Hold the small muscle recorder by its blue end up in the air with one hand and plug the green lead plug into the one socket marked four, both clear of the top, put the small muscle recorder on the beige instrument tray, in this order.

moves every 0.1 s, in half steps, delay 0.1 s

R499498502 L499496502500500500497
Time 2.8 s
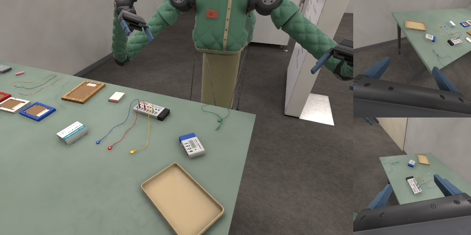C538 R457567477541543419431457442110e400636598 L613578393430561462452500588110e710620495

L488498504500496500500
L472500503500490500494
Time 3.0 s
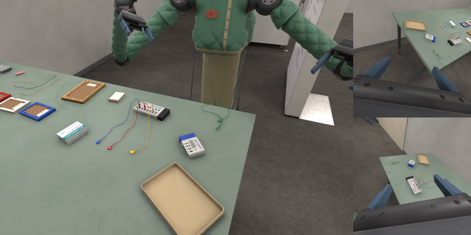C538 R457567477541543419431457442110e400636598 L613578393431561461451500587107e710620495

L446504503498482499500
R498498503500500500487 L425506501498474499500
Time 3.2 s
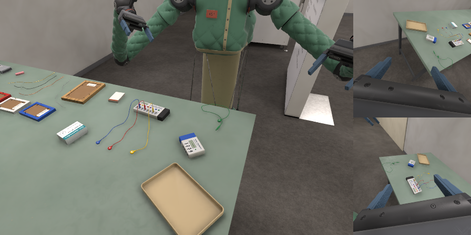C538 R457567477541543419431457442110e400636598 L608579393433561457446500584104e708621493

R496498502499504497500 L409510505499470502500e440530463
R497496498501508496487 L400512504499466502495e424536455
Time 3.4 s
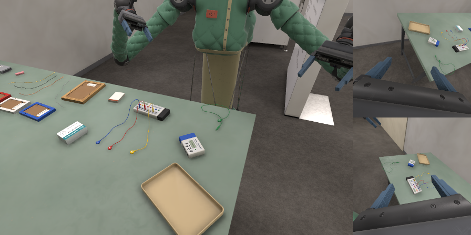C538 R457567476540542419429458443087e400636598 L596581393439561448435500576099e704623490

R494498491500516493500 L395514503497464501500e413536450
R490496486502524489487 L401510502498464499497e408530447
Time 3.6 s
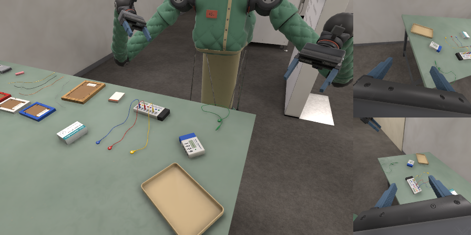C538 R457567475537542417426459446084e400637597 L588582392445560442428500569099e695626485

R490496486502530487500 L399512505500464500500e396532446
R489494483503532485488 L399514505499464502497e387532450
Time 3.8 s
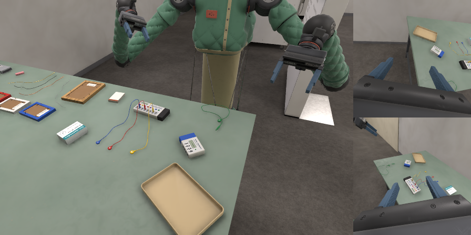C538 R455566474531541414419463454071e402638594 L577584392453561436419500559096e685629479

R488498482503532485500 L401516505497464501500e384532455
R488498482503532485487 L404518504498466499497e380528460
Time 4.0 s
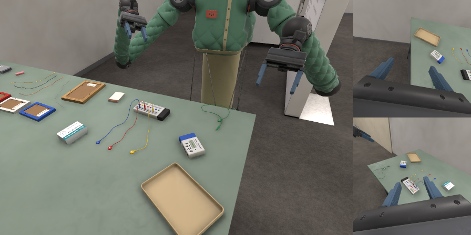C538 R454567471521541411411470465049e403640591 L564586393464560429411501546090e674633475

R489498483504534486500 L403522506500466500500e387518461
R489496483504534486487 L403526506500466500497e414486453
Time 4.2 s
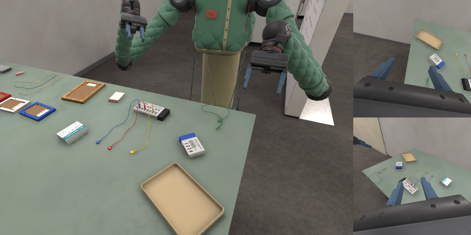C538 R452567469512541410406475476036e405641587 L554589393473560425406500534087e662635471

R491496485502532487500 L410526506497468501500e446454443
R492496487502528487500 L420524505497470501500e476416431
